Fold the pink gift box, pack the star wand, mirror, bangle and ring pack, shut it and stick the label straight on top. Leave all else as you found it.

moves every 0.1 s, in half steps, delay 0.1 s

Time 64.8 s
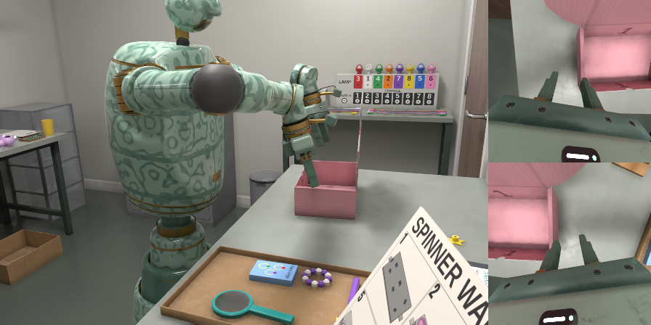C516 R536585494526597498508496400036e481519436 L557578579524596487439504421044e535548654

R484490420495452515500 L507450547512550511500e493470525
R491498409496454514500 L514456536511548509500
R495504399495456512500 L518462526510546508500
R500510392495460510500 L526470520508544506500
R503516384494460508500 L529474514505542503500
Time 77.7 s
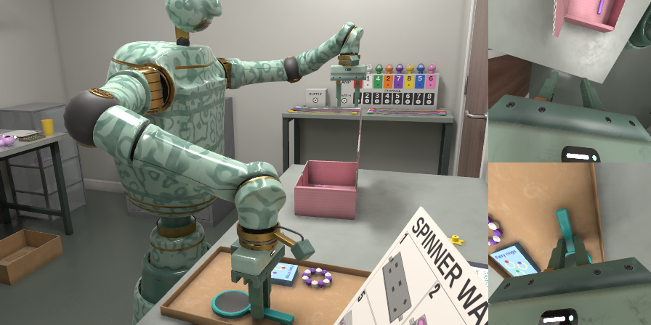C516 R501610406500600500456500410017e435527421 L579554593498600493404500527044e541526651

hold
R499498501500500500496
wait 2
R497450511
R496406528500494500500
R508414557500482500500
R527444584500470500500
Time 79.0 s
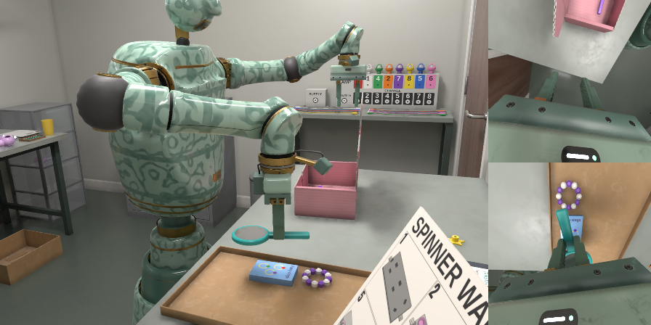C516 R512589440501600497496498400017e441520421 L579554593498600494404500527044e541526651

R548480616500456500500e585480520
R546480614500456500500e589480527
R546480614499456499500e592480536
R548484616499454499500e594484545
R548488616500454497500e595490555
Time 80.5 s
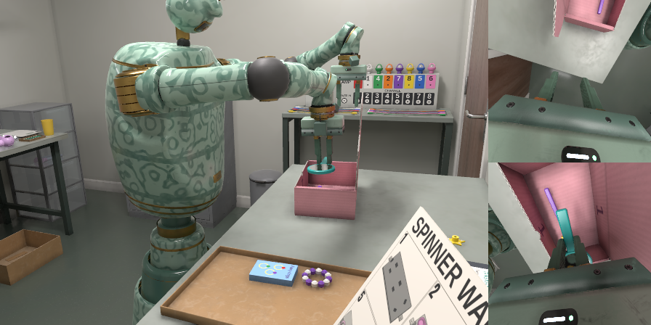C516 R552584539506600497597493477017e510520480 L579554593498600494404500527044e541526651

R526500565500474497500
hold
R500498497
R500500497500500500500
hold
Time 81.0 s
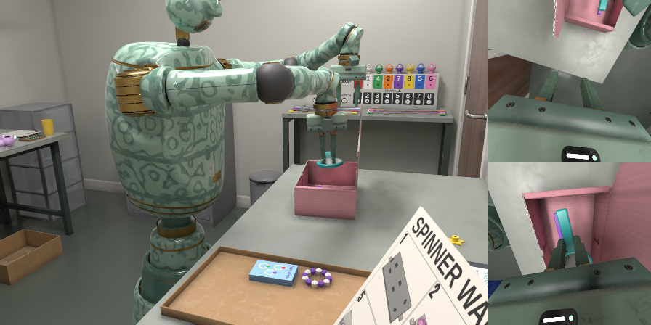C516 R556584548508600498599492488017e512522488 L579554593498600494404500527044e541526651

hold
R507548496
R514594495
R514604495
R512590495
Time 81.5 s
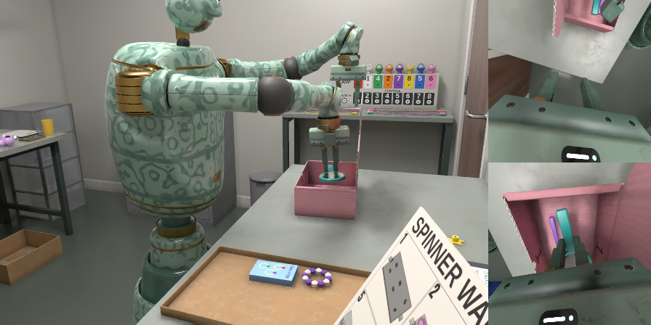C516 R558597548507600498599493489017e512529490 L579554593498600493404500527044e541526651

R506566497
R500544500
R499522499
R499508499500500500514
hold
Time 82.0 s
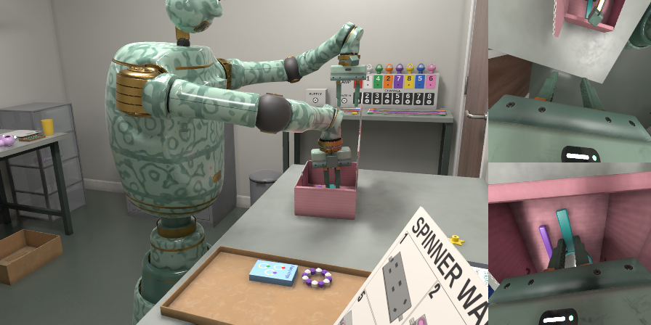C516 R559610547508600498599492489017e511539492 L579554593498600493404500527044e541526651

R500502500
hold
hold
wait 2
R493446501
R487396501
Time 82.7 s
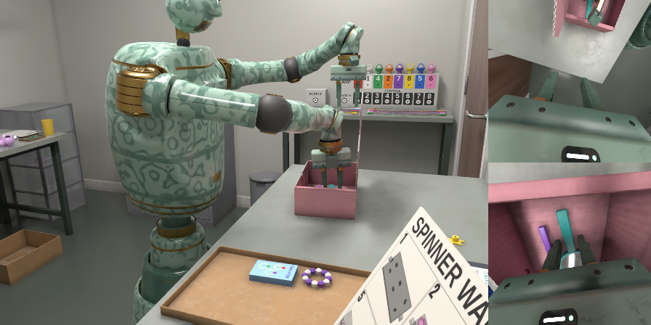C516 R559611547508600498599492489031e511540493 L579554593498600493404500527044e541526651

R482386492500502500500
R480402478500506500500
R476434446501512501500e488444438
R469464415501516501500
R466482393500520503500
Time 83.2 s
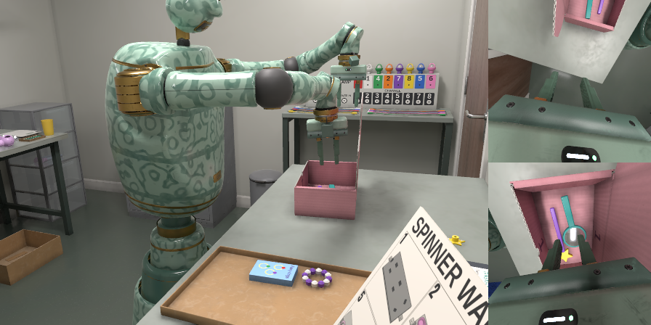C516 R555586541508600498598491484031e511523482 L579554593498600493404500527044e541526651

R464492382501522504500
R462496380501522504500
R462496380500524503500
R462496380500524503500
R462498380500524503500
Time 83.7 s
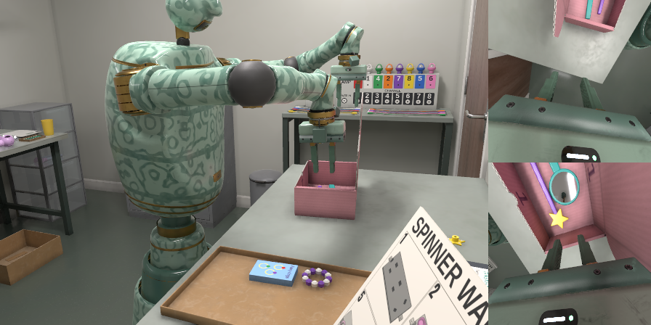C516 R545583510506600498593493464031e498519454 L579554593498600493404500527044e541526651

R465500381501524504500
R467504379501526504537
R468508381501526501500
R472514382501528501500
R478520383500530503500
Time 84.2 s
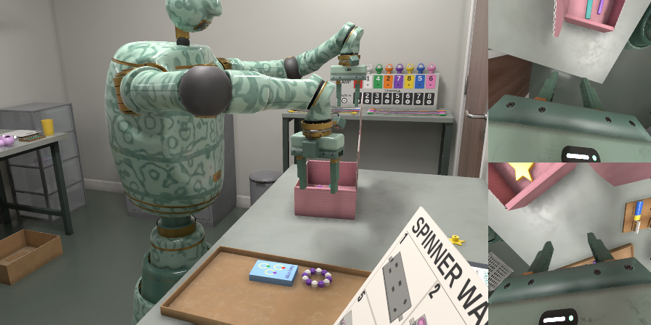C516 R536584478504600499582496443068e477519434 L579554593498600493404500527044e541526651

R481522383500532503500
R481526383501532504500
R484528383503532503500
R484528383501534501500
R486526392500532503500
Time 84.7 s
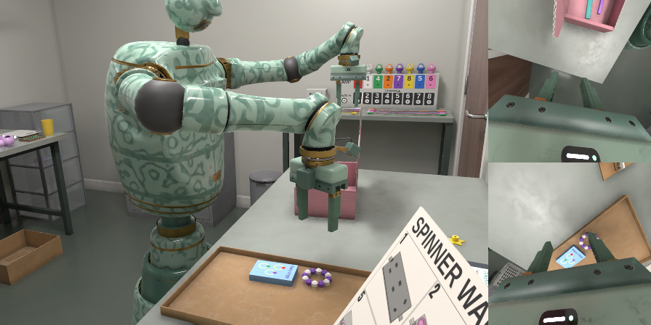C516 R531591445501600500562500421068e461524425 L579554593498600493404500527044e541526651

R491516433499518501500
hold
hold
hold
R499498501500500500500
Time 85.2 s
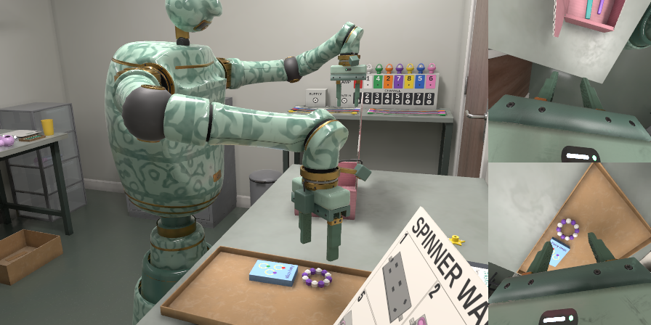C516 R529594430500600500549500413068e457526424 L579554593498600493404500527044e541526651

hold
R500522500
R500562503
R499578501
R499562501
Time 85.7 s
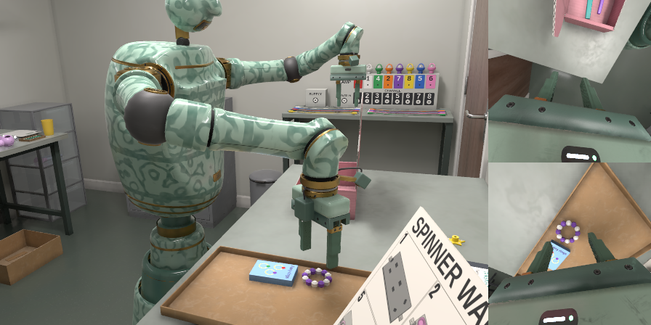C516 R529601430500600500549500413068e458529424 L579554593498600493404500527044e541526651

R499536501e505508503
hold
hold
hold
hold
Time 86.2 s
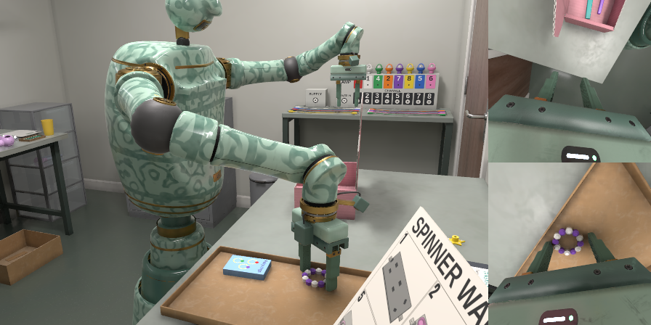C516 R529610430500600500549500413068e460532425 L579554593498600493404500527044e541526651

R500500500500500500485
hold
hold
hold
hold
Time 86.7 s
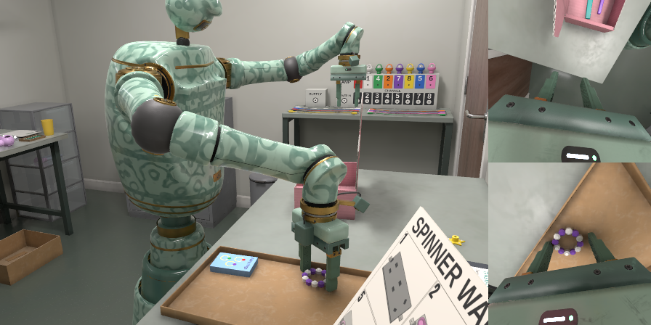C516 R529610430500600500549500413068e460532425 L579554593498600493404500527044e541526651

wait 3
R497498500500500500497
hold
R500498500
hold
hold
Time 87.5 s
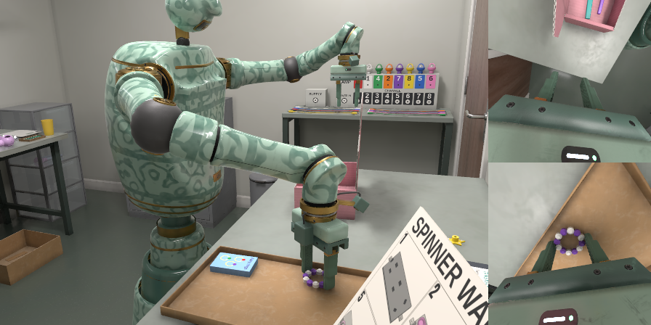C516 R529610430500600500549500413056e460532425 L579554593498600493404500527044e541526651

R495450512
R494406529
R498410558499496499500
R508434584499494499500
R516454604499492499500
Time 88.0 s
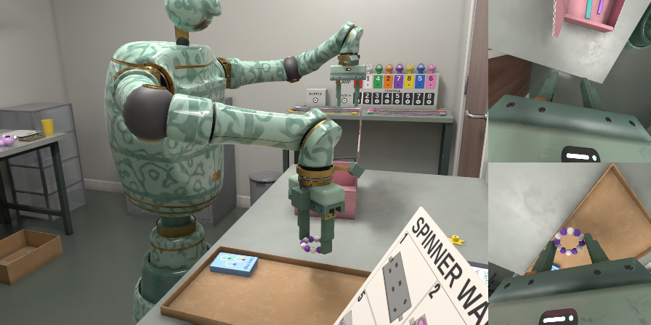C516 R529594439501600499551499414056e458526424 L579554593498600493404500527044e541526651

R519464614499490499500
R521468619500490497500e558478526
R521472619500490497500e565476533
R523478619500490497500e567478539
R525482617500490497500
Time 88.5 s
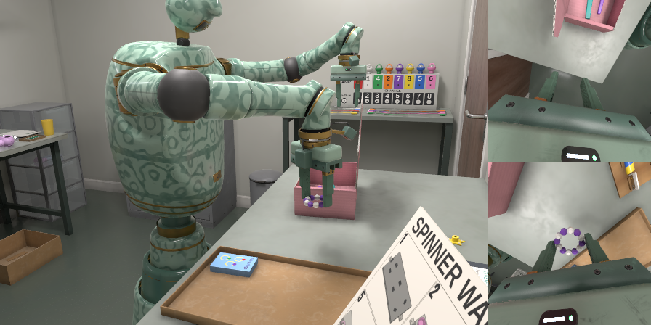C516 R535585471504600498558496419056e471520430 L579554593498600494404500527044e541526651

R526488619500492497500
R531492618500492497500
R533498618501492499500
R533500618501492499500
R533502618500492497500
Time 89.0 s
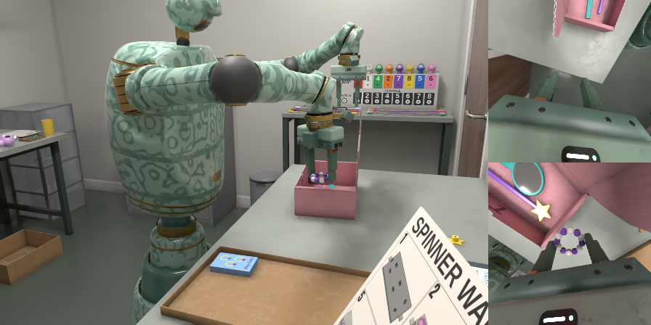C516 R543583503505600498564495424056e492516447 L579554593498600494404500527044e541526651

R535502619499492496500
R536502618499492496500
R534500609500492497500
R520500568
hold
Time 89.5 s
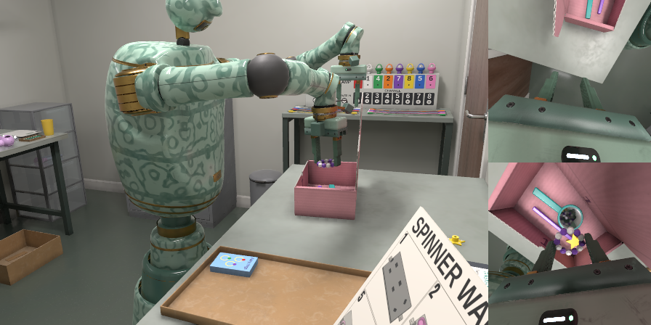C516 R552584535507600497570493429056e508517474 L579554593498600493404500527044e541526651

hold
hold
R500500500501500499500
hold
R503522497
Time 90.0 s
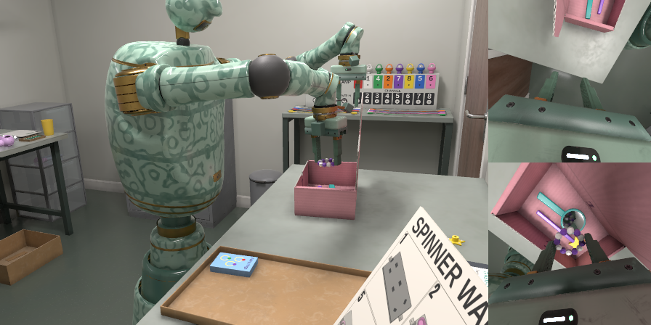C516 R553584535508600498570493429056e509517476 L579554593498600493404500527044e541526651

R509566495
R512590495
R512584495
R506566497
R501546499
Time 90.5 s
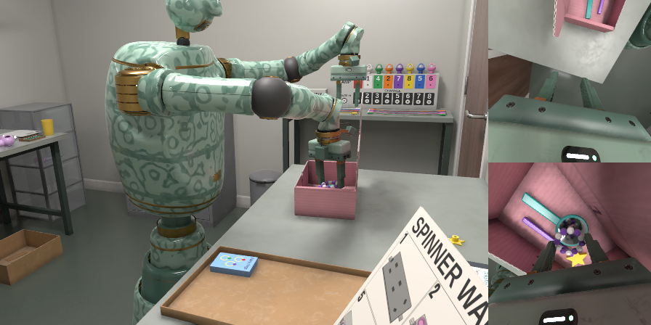C516 R555602534508600498570493429056e509529478 L579554593498600493404500527044e541526651

R500528500
R500512500
R500502500500500500514
hold
hold
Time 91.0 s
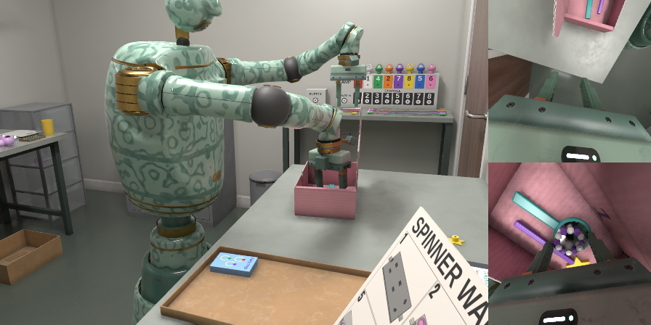C516 R556608534508600498570493429070e509533479 L579554593498600493404500527044e541526651

hold
R499500499499500499500
hold
hold
R493448501
R486400502
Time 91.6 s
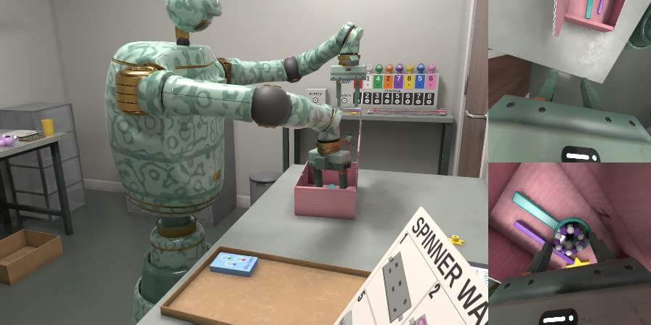C516 R555608534508600498570493429070e509533479 L579554593498600493404500527044e541526651

R479394489500498500500
R472414469500496503500
R468444437500492503500
R462472410500488503500
R453486394500486503500
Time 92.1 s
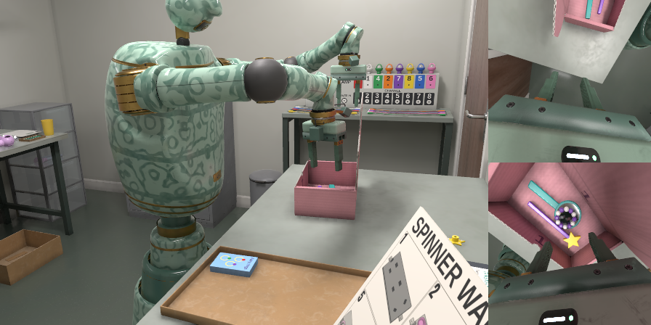C516 R550585527508600498572493431070e506518468 L579554593498600493404500527044e541526651

R451492388500486503500
R452494387500486503500
R452496387500486503500
R452500387500486506500
R451504388500486506533
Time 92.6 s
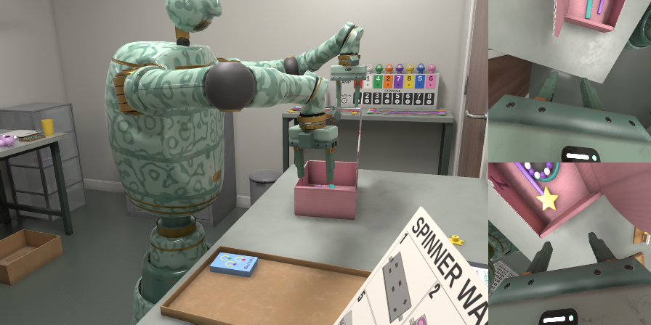C516 R537583497507600499581494441070e487519442 L579554593498600493404500527044e541526651

R449508390498486504500
R449512390500486503500
R448518391500484503500
R446524392498484504500
R445526394498484504500
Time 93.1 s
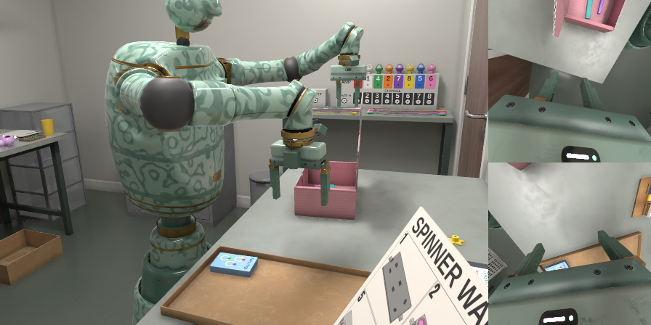C516 R523586467504600500588497453103e462523426 L579554593498600493404500527044e541526651

R446526395500484503500
R446528395500484503500
R450526402498484504500
R468516440
hold
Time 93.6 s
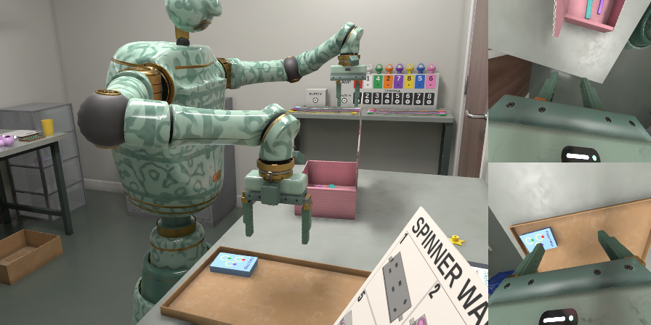C516 R509594438500600501595500468103e439527421 L579554593498600493404500527044e541526651

R500498500
R501498501
R499500501500504500468
R487500506500524500500
R472498511500546500500
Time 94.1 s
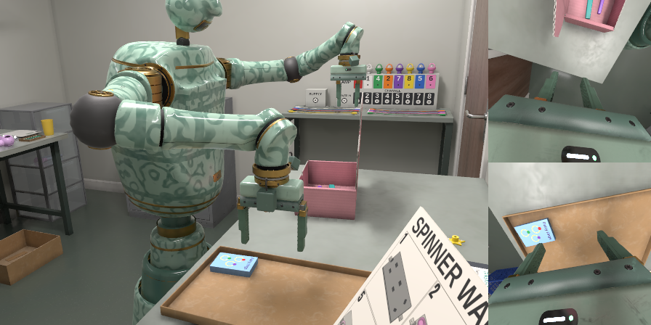C516 R508594436500600500594500467085e437527421 L579554593498600493404500527044e541526651

R467498514500556500500
R467500514500558500500
R467500514500558500500
R468500512500558500500
R468500512500558500500
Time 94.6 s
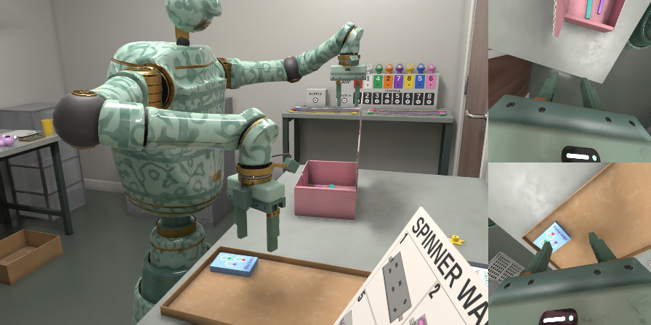C516 R499594439500600500567500425071e430527421 L579554593498600493404500527044e541526651

R467498514500556500500
R467498514500556500500
R467500511500558500500
R467500511501558501500
R467498514501558501500
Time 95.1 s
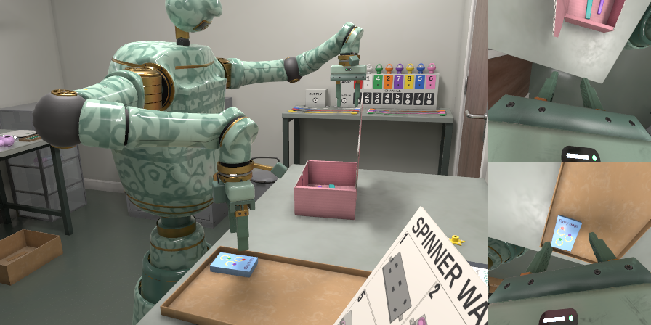C516 R490594442501600500517500401071e421527422 L579554593498600493404500527044e541526651

R467498514500558500500
R470500511500552500500
R483500508500532500500
R494500503
hold
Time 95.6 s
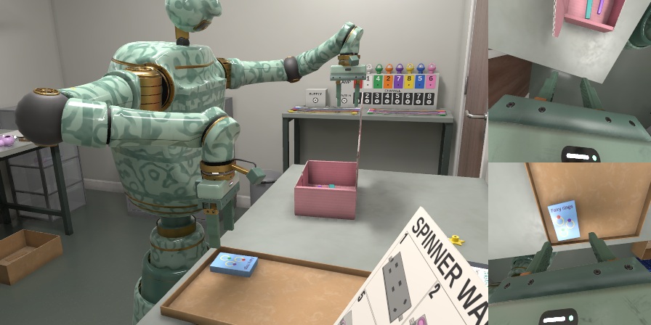C516 R483594446501600500470500405071e414526423 L579554593498600493404500527044e541526651

hold
R506542500501502501500
R513580499499504501500
R510574499
R503550500
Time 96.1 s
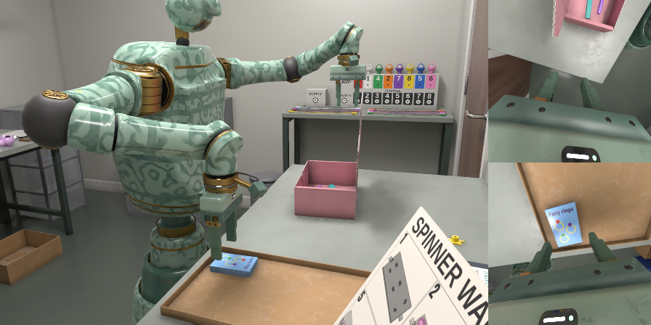C516 R484603446500600500468500405071e419528422 L579554593498600493404500527044e541526651

R497524500
hold
R500500500
hold
R500500500500500500484
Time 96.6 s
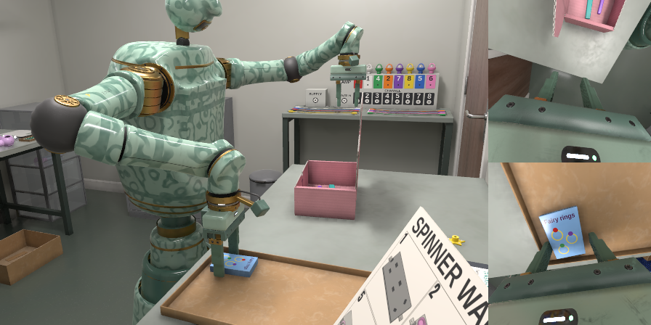C516 R484610445500600500468500405071e421529422 L579554593498600493404500527044e541526651

hold
hold
hold
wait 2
R498448513501498499500
R501402528501492499500
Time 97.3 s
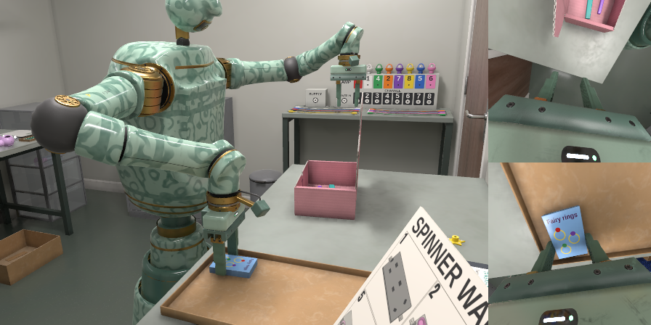C516 R484609446500600500468500405057e421529422 L579554593498600493404500527044e541526651

R523410549500476500500
R552438569500460503500
R574456582501448501500
R579464588500442500500
R579468591500442500500e638494516
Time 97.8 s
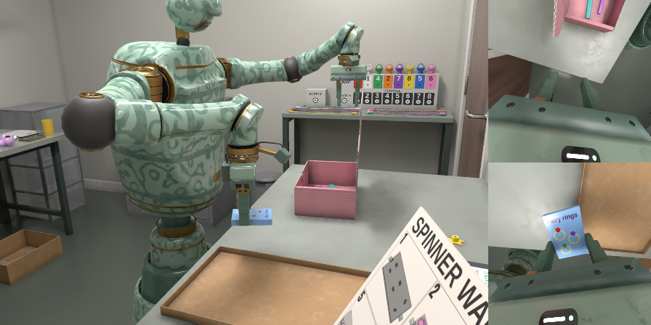C516 R497590463500600500501500400057e434528421 L579554593498600494404500527044e541526651

R577472592501444499500
R576478596501446499500
R574482600501450499500
R571488603501454499500
R567492607501456499500
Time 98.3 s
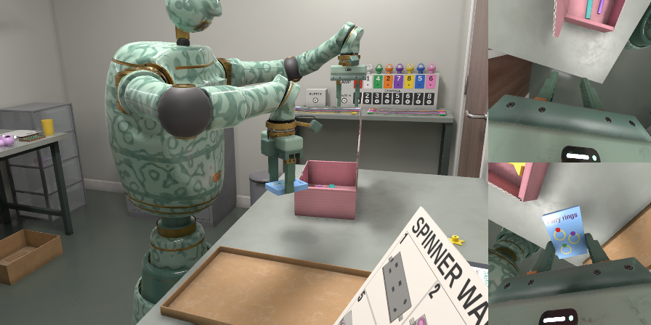C516 R518583489500600500551500414057e470526429 L579554593498600494404500527044e541526651

R566496610501458499500
R565500611501460499500
R564502610501460499500
R563502612501460499500e569522604
R563504612501462499500
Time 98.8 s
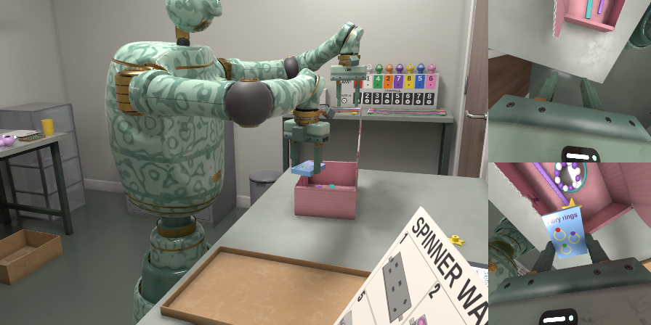C516 R536583519499600499581500441057e498527454 L579554593498600494404500527044e541526651

R565504611501462499500
R564504610503462497500
R560502602503464497500
R536502561500478497500
R512502519
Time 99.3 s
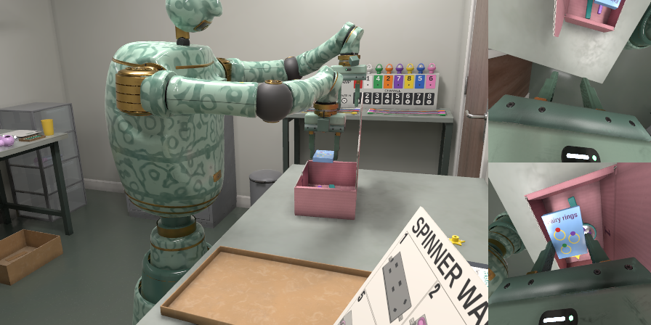C516 R553584549499600499596501473057e512532490 L579554593498600493404500527044e541526651

hold
hold
R500500500501500499500
hold
R499522499
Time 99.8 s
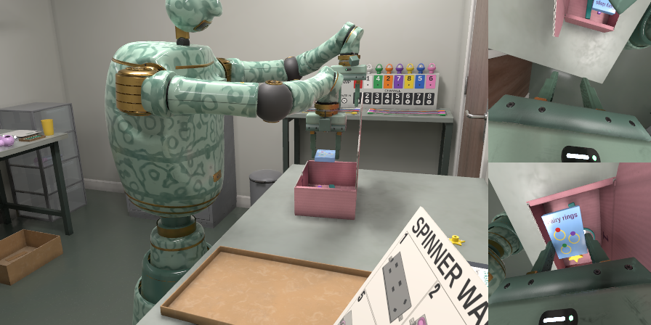C516 R553584549500600500596500473057e512532490 L579554593498600493404500527044e541526651

R500566497
R501590499
R500584500
R497566500
R497546500
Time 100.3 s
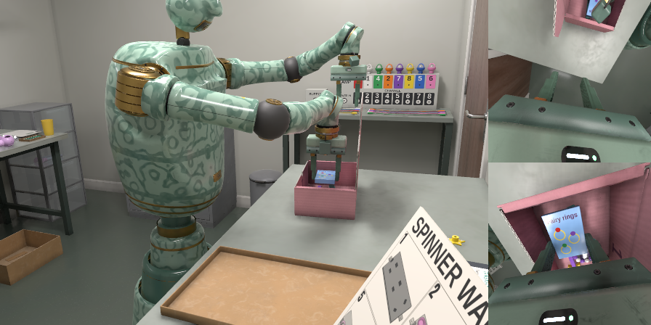C516 R554602549500600500596500473057e510543491 L579554593498600493404500527044e541526651

R499526499
R500510500
R500502500500500500514
hold
hold
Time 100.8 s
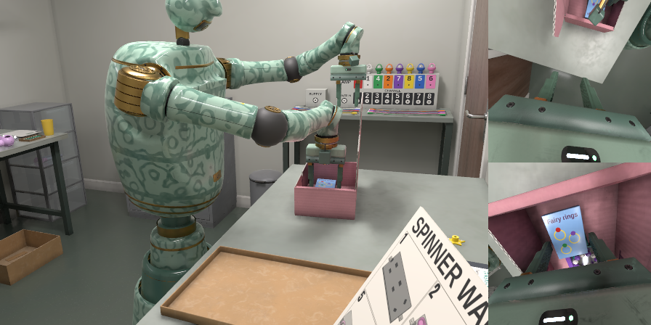C516 R554608549500600500596500473071e509547492 L579554593498600493404500527044e541526651

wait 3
R500448500
R499398499500500500469
R495392486504500499500
R491408466509500498500
R485430438516500497500
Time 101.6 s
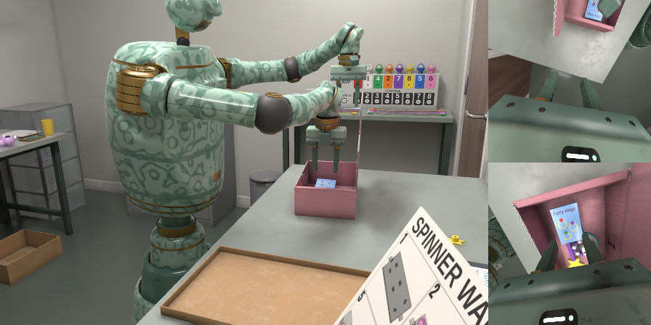C516 R553591548501600501596500473040e511538488 L579554593498600493404500527044e541526651

R479448414522500494500e465504383
R474460399524500494500
R475466394527500494500
R475468394527500494500
R473468392527500494500
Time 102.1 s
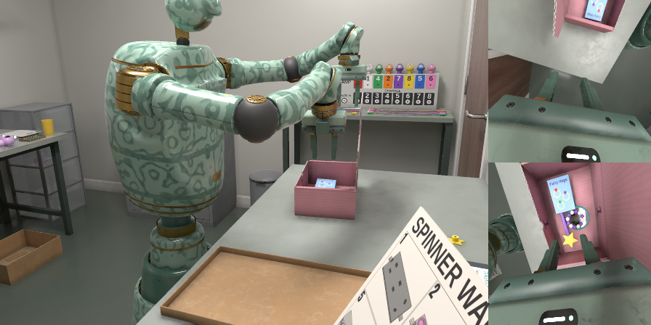C516 R548577525507597522596499473040e499537458 L579554593498600493404500527044e541526651

R473468392527500494500
R475466394526500493500
R476466395526500493500 L499498499
R484468401524500494500 L500498492500500500496
R511470420520500495500 L507500469
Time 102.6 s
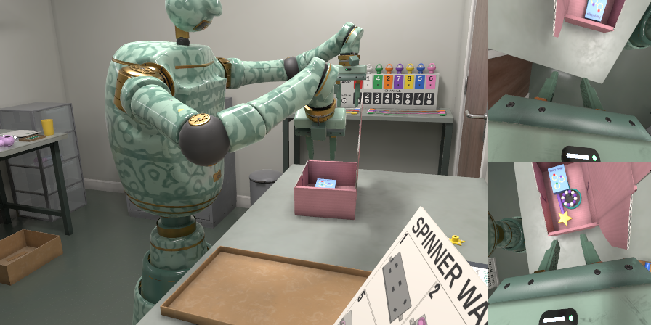C516 R541568496513588546596499473040e475541434 L579554593498600493404500527044e541526651

R544474444514500498500 L514500444
R580480469507500499500 L523500418
R596484487 L525500402
R562490498 L515500436
R521496503 L503498479
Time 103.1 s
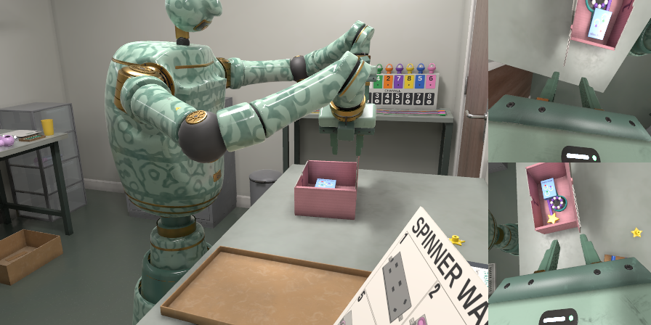C516 R556561482515582556596501473040e480539437 L584554575498600494404499527040e547525635

L497496500499498499500
hold
hold
R503500500 L501500501
R504498504 L501498504 B499498500
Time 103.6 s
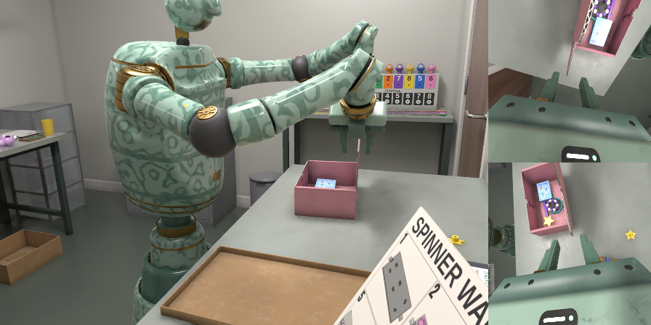C516 R559561482515582555596500473040e482538439 L584554572498600493404500526040e548525633

R504498507 L504498507 B498496500
R507498507 L507498507 B497495500
R511498509 L509500510 B496494500
R512500513 L512500513 B495492500
R513500515 L513498515 B495491500
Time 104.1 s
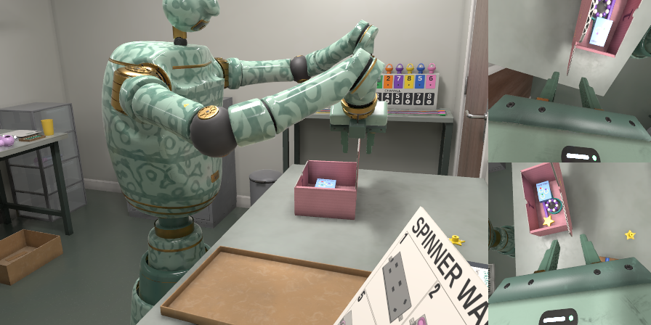C516 R559561482515582555596500473040e482538439 L584554573498600493404500526040e546525631

R513498515 L513498515 B494490500
R518498517 L518500517 B494489500
R520500519 L519500521 B493488500
R522500521 L520498519 B493488500
R520498522 L522498521 B492487500
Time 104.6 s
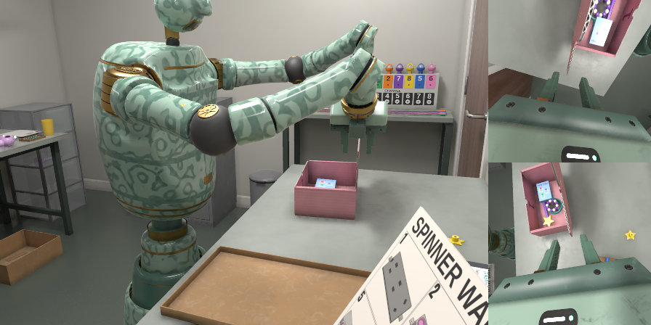C516 R559561482515582555596500473040e482537439 L584555573498600493404500526040e539525626

R522498521 L522498521 B492486500
R522500521 L520500522 B492486500
R523498522501500499500 L520500522 B492487500
R523498522 L521500524 B492487500
R521498524 L521498524 B492486500
